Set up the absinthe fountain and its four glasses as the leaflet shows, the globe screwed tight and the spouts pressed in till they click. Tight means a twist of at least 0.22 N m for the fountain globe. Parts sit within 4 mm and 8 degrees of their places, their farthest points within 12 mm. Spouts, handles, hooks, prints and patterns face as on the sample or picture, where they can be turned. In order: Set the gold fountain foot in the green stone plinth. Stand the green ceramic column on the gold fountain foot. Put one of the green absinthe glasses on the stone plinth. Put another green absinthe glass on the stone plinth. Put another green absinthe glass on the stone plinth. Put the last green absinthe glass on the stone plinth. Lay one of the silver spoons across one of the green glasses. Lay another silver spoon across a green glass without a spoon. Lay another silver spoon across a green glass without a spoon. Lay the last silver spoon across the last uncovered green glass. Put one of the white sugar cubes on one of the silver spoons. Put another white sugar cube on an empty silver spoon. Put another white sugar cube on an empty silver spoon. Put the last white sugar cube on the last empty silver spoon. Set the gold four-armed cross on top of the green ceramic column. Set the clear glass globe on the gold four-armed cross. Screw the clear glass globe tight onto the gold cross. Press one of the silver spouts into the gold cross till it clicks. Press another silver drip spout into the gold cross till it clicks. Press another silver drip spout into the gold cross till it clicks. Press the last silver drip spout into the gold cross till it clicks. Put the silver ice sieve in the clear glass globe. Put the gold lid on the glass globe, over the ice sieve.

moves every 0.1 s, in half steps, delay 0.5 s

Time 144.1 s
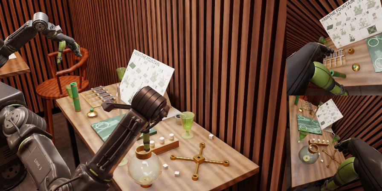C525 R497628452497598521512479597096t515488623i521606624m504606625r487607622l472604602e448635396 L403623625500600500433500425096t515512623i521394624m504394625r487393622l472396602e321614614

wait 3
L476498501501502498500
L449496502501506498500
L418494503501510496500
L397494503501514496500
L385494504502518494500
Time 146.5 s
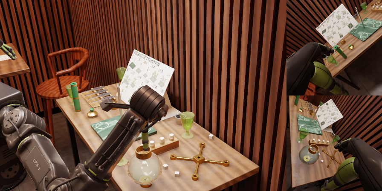C525 R496627452497598521512479597096t515488623i521606624m504606625r487607622l472604602e448634396 L314624626521598501406521473096t515512623i521394624m504394625r487393622l472396602e249618565

hold
hold
hold
hold
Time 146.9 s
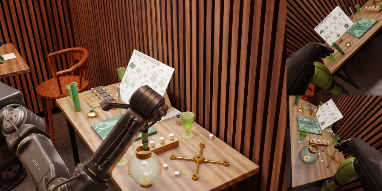C525 R496627452497598521512479597096t515488623i521606624m504606625r487607622l472604602e448634396 L303627627522597500405522478096t515512623i521394624m504394625r487393622l472396602e248618563

L503498505
hold
L503500503
hold
hold
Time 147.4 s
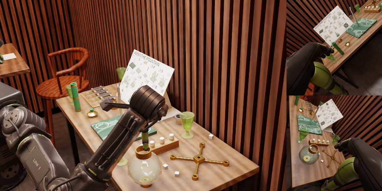C525 R496627452497598521512479597096t515488623i521606624m504606625r487607622l472604602e448634396 L303627627522598499405521478096t515512623i521394624m504394625r487393622l472396602e249618563

R502494501 L502494501
R502482501e500486500 L502482501e500490503
R502468501e500470500 L502468501e500474503
R503454503e503460503 L502454501e500462503
R502450501e503456503 L502452501e500458503
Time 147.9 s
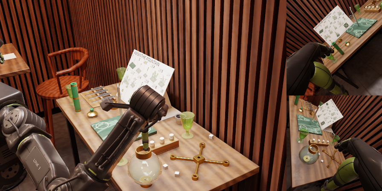C525 R496627452497598521512479597096t515488623i521606624m504606625r487607622l472604602e448634396 L304627627522598499405521478096t515512623i521394624m504394625r487393622l472396602e249618563

R502452501e500454500 L500452503e502454501
R502456501e498458499 L500456503e500454500
R502458501e500462500 L502458501e500460500
R502462501e500462500 L502462501e500462500
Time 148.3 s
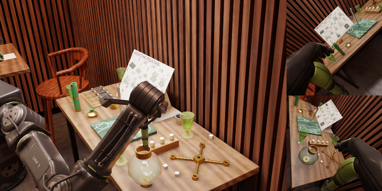C525 R496622452497598521512479597096t515488623i521606624m504606625r487607622l472604602e449629397 L304622627522598500405521478096t515512623i521394624m504394625r487393622l472396602e249614564

R502468501e496466499 L502468501e500462497
R500482503e493474496 L502482501e498470493
hold
L502500501
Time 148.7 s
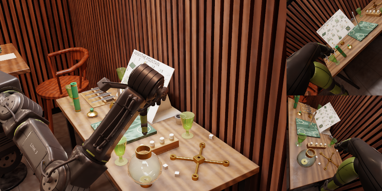C525 R496612452497598521512479597096t515488623i521606624m504606625r487607622l472604602e449619397 L304612627522598499405521478096t515512623i521394624m504394625r487393622l472396602e249604564

hold
hold
hold
B503501497
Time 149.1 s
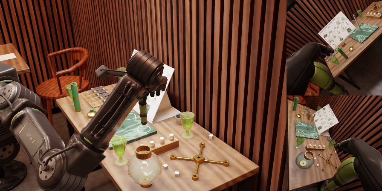C525 R496606452497598521512480597096t515488623i521606624m504606625r487607622l472604602e448614397 L304607627522598499405521478096t515512623i521394624m504394625r487393622l472396602e249598563

B512505491
B524511482
B535516473
R505498517 B545519466
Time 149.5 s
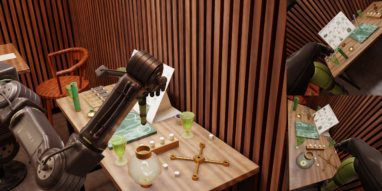C525 R496607452497598521512479597096t515488623i521606624m504606625r487607622l472604602e448614397 L304607627522598499405521478096t515512623i521394624m504394625r487393622l472396602e249598564

B553522461
B557524457
B559524455
B559523456
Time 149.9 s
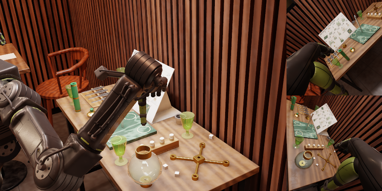C525 R497607453498598522517479596096t515488623i521606624m504606625r487607622l472604602e447614402 L313606638522598499404521483096t515512623i521394624m504394625r487393622l472396602e256598579

B555522459
B549521462
B542518468
B532514475
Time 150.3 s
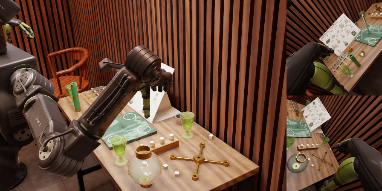C525 R501606462501598521529480594096t515488623i521606624m504606625r487607622l472604602e444614415 L342607669521598495402521495096t515512623i521394624m504394625r487393622l472396602e277598615

B521509484
B509504493
hold
hold
